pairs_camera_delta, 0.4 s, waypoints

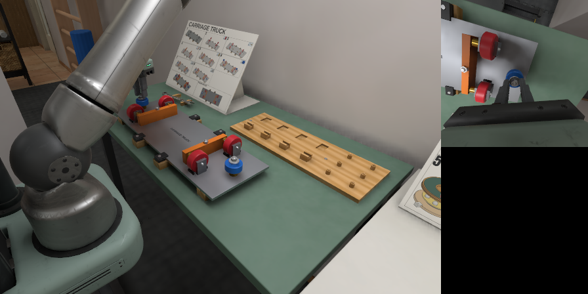R -281 -192 950, -1 83 55, -86 -28 42, 22. Base. Camera 423, 1 -84 -55

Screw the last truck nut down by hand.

position x=+0 y=+0 z=+0 grip=-15
